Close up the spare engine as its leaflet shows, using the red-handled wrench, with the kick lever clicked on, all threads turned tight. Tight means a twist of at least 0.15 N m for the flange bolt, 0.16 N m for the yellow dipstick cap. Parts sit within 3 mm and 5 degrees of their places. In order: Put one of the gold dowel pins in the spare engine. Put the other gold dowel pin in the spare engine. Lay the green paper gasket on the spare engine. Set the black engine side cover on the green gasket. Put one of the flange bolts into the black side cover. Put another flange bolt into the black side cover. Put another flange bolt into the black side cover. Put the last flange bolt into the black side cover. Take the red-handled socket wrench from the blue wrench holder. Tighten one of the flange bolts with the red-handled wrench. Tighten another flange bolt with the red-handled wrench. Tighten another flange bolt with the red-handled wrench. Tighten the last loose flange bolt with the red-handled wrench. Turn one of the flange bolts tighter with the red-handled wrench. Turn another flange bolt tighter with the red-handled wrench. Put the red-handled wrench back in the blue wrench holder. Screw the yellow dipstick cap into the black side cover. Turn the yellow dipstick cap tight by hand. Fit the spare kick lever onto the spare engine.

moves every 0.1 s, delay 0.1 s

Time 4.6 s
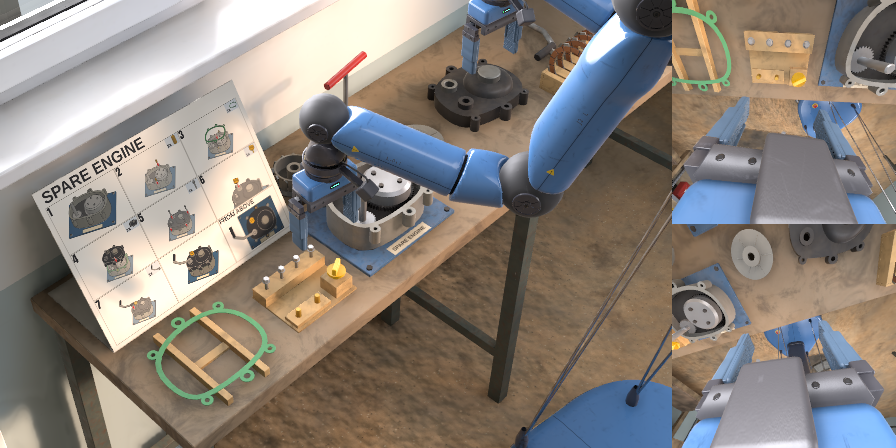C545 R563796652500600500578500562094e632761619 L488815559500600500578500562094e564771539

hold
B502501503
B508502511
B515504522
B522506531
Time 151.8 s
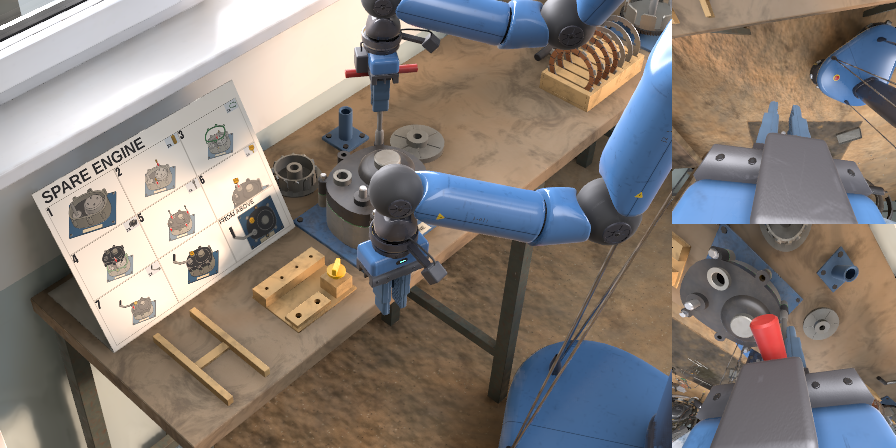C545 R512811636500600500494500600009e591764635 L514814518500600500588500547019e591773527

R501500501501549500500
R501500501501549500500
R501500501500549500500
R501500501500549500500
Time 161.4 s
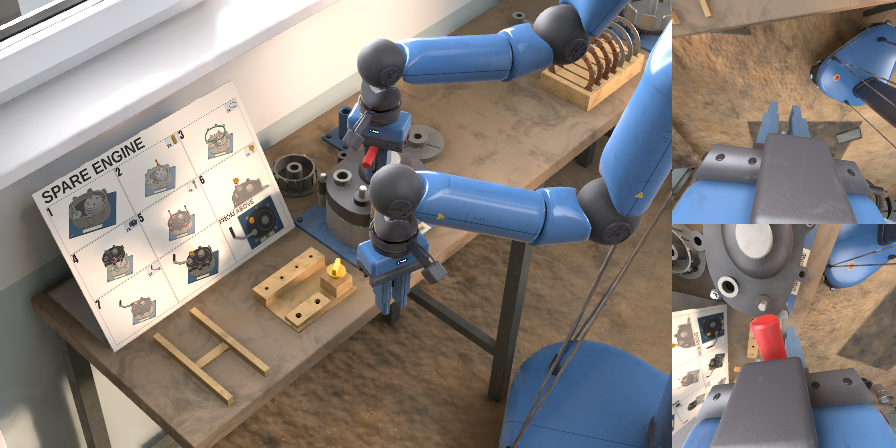C545 R510810587500600500591500458009e585757615 L514814518500600500588500547019e591773527

R500500500500549500500
R500500500500531500500
hold
hold
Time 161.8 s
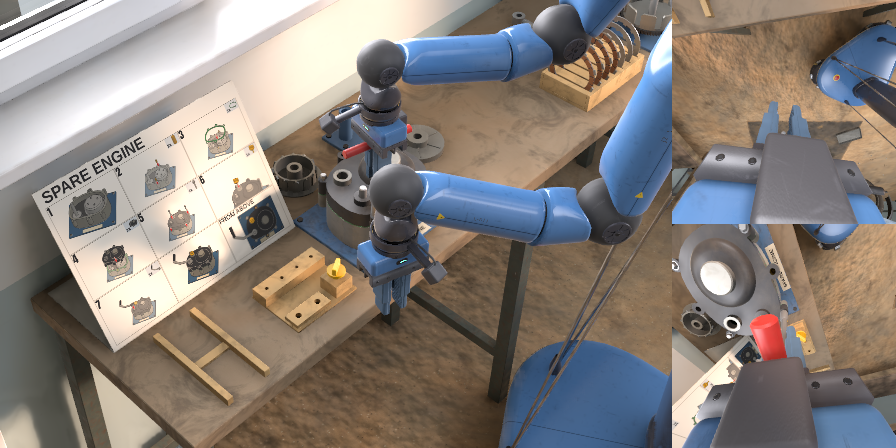C545 R510810587500600500553500415009e585757615 L514814518500600500588500547019e591773527

hold
hold
hold
R500501501
hold
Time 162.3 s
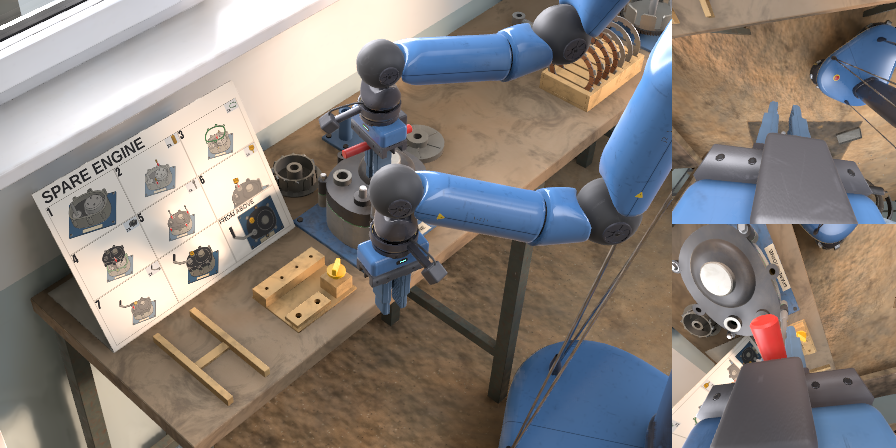C545 R510810587500600500553500415009e584757615 L514814518500600500588500547019e591773527

hold
R500496500
R500492501500496500500
R500493501500476500500
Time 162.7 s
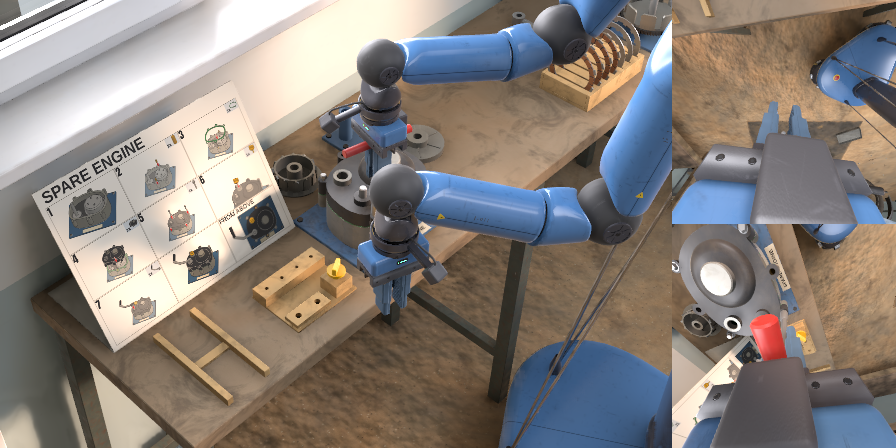C545 R510810587500600500553500415009e585757615 L514814518500600500588500547019e591773527

R500496501500455501500
R500498500500446501500
R500499500500444500500
R499499499500443500500
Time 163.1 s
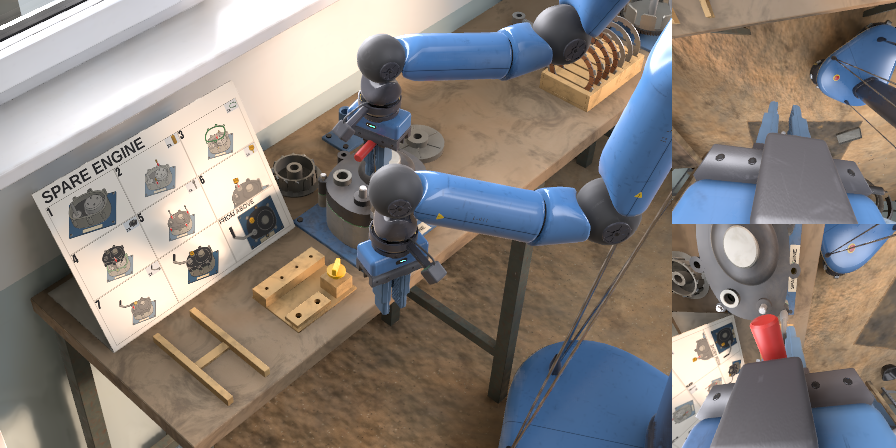C545 R510808587499600500591500458009e585757615 L514814518500600500588500547019e591773527

R499499500500443500500
R499499500500444500500
R499499500500444500500
R500498499500443500500
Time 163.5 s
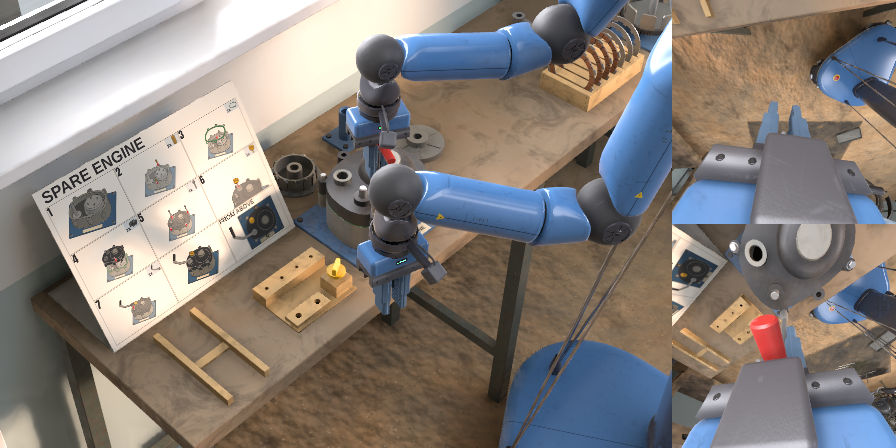C545 R509808587500600500591500542009e584757615 L514814518500600500588500547019e591773527

R501499499500443500500
R500499499500444500500
R500499499500444500500
R500499499500443500500
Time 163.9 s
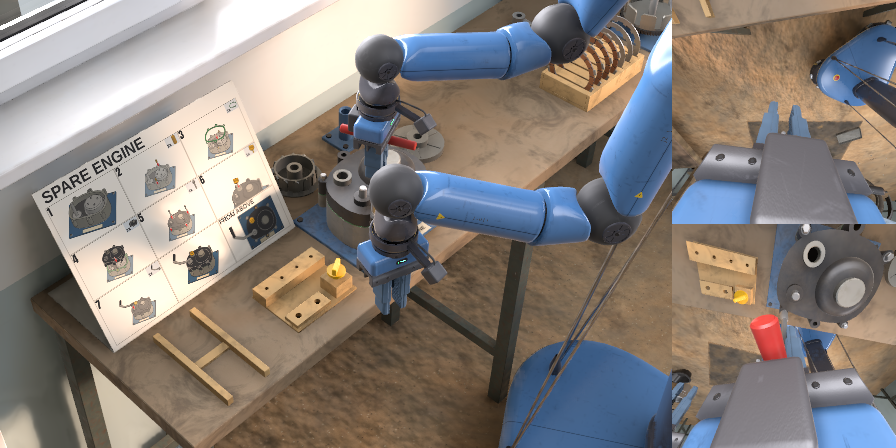C545 R509808587500600500526500597009e584756615 L514814518500600500588500547019e591773527

R501499500500443500500
R501499500500444500500
R501499499500443500500
R501499499500443500500
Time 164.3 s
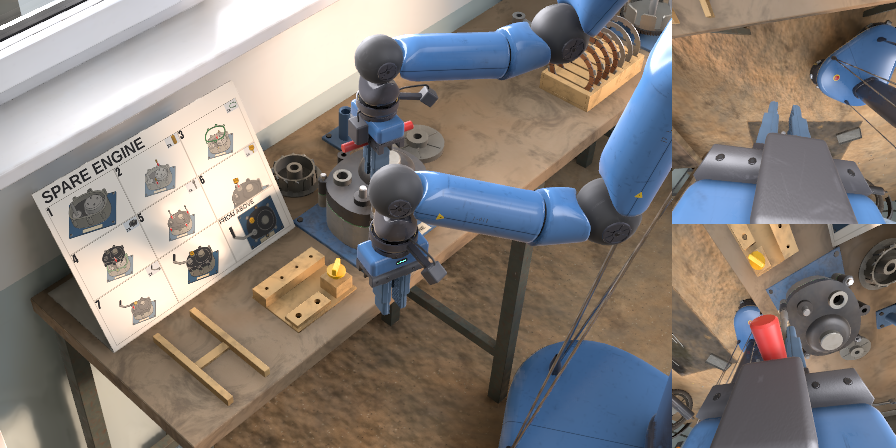C545 R509808587500600500443500582009e584756615 L514814518500600500588500547019e591773527

R501499500500444500500
R501499500500444501500
R501499500500443501500
R501499500500443500500
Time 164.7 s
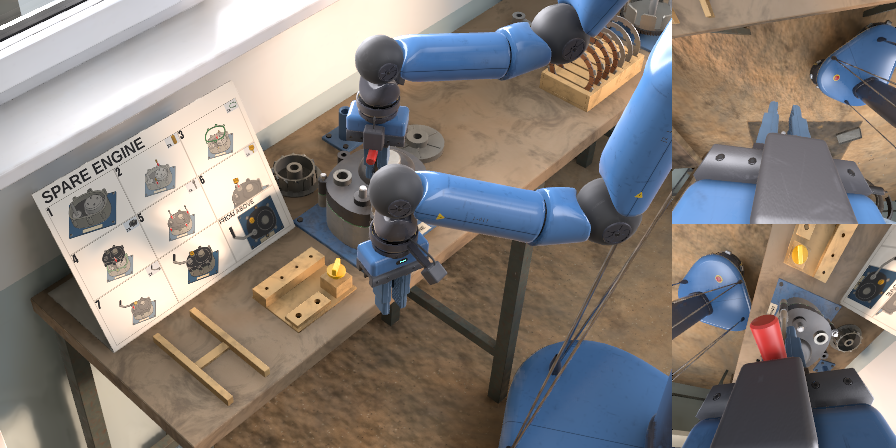C545 R509808586500600500400500509009e584757615 L514814518500600500588500547019e591773527

R501499500500444500500
R501499501500444500500
R501500501500447500500
R500501500500467500500
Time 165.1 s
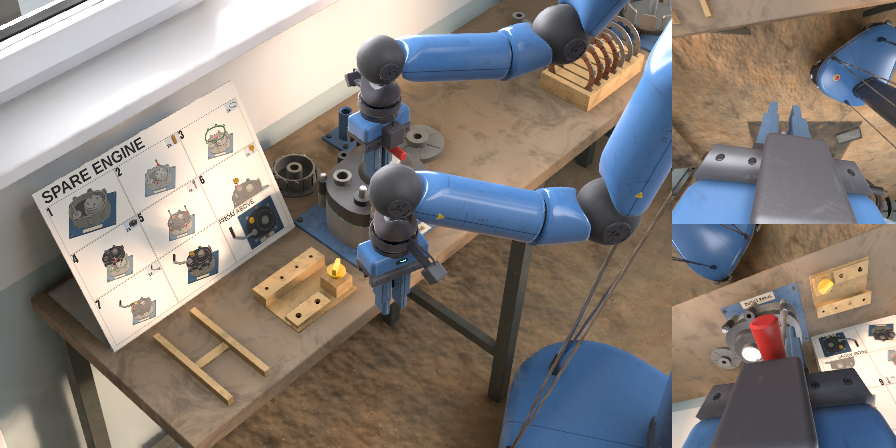C545 R510808587500600500429500429009e584757615 L514814518500600500588500547019e591773527

R500504500
R501505500
R500505501500500501500
R500503501
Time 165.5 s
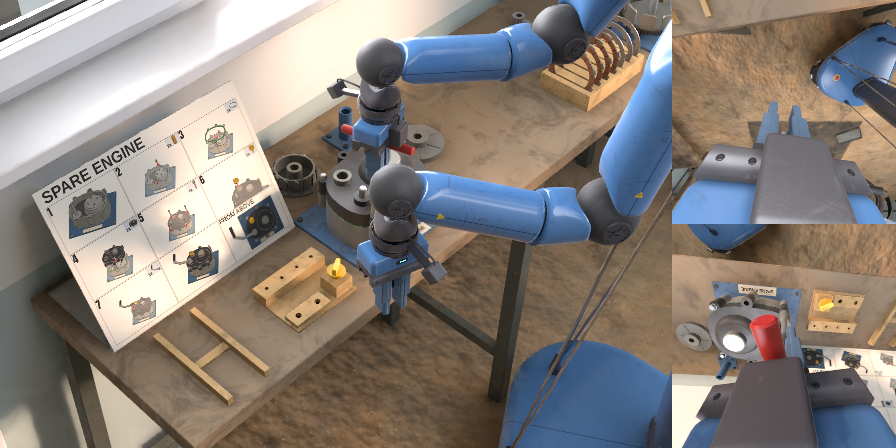C545 R510810586500600500452500412009e584757615 L514814518500600500588500547019e591773527

hold
hold
R499501500500524500500
R499501500500549500500
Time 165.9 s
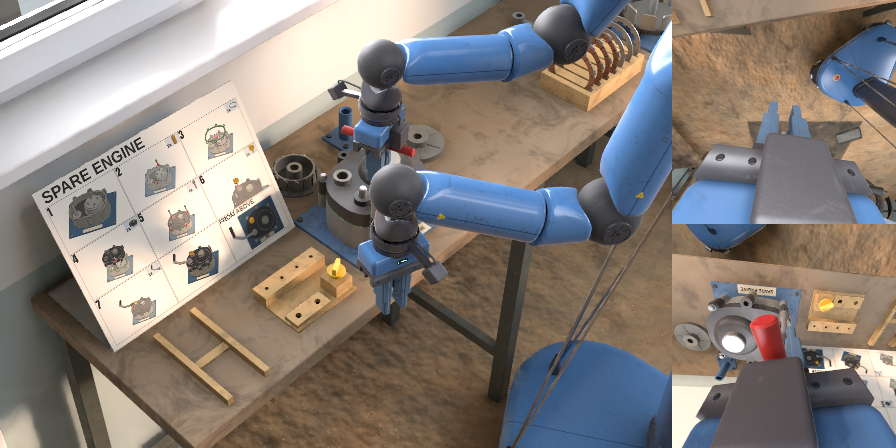C545 R510810587500600500453500412009e585757615 L514814518500600500588500547019e591773527

R499501500501557500500
R499501500501557500500
R499501501500557500500
R499501501500557500500
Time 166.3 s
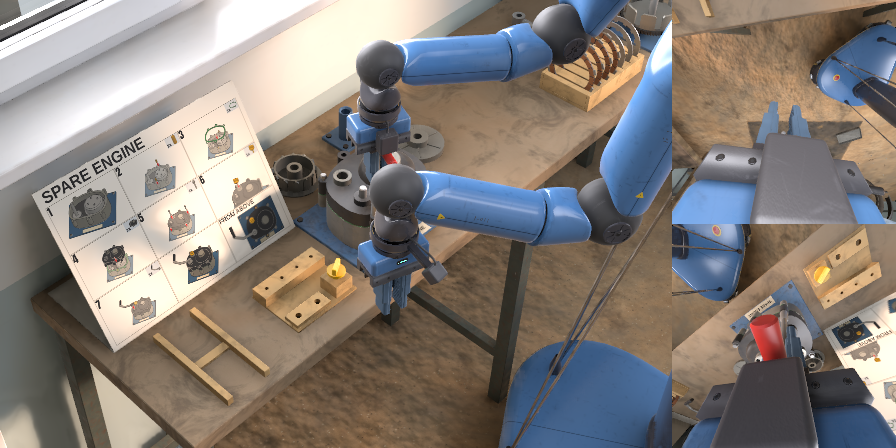C545 R510810586500600500404500473009e584757614 L514814518500600500588500547019e591773527

R499501501500556500500
R499501501501556500500
R499501501501557500500
R499501501500557501500
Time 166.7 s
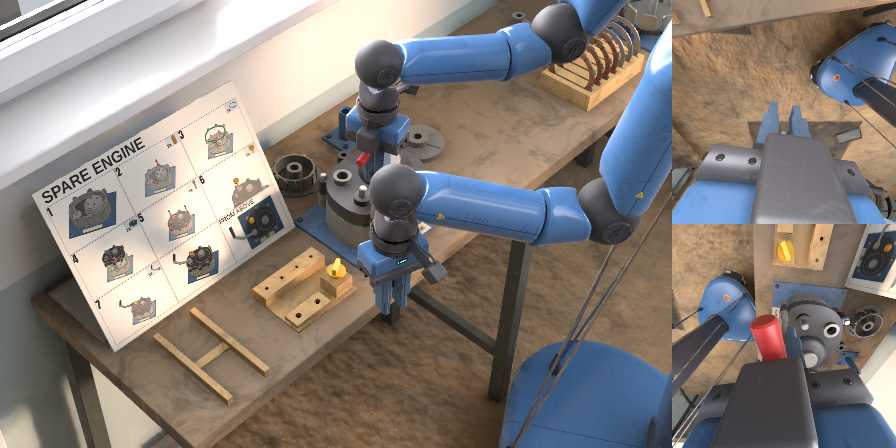C545 R509810586500600500417501556009e584756614 L514814518500600500588500547019e591773527

R500501501500556501500
R499501501500556500500
R499501501500557500500
R500501501500557500500
